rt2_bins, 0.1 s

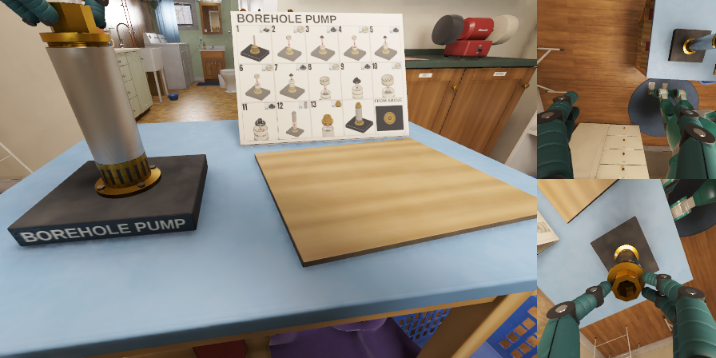R 499 151 237, 0 1 -100, -91 42 0, 41, tips 0 -29 146, 12 29 147, -12 28 147. L 342 509 492, 0 0 -100, 0 -100 0, 126, tips 0 75 145, 12 -74 147, -12 -74 147. Base. Head -8 31. Camera 190 -12 208, 85 -11 -52, -13 -99 0

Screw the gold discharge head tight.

0 128 128 128 128 128 172 172 128 128 128 128 128 128 128 128 128 128 128 128 128 128 128 0 128 128 128 128 128 128 128 128 128 128 128 128 128 128
